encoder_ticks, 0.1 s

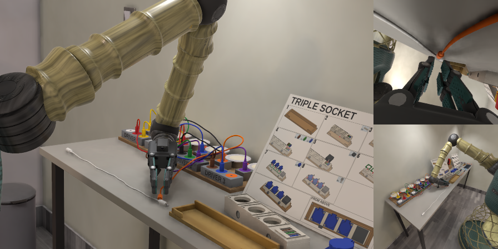R joints 123 29 18 106 -41 -98 14, 506 -357 884, -86 -31 -40, 34 -94 0, 18. Torso joints 598. Camera -928 -932 1422, 92 32 -24, 34 -94 4
3442,2372,2253,3258,1581,933,2207,18,598

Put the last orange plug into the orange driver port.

3434,2368,2251,3255,1576,941,2208,18,598
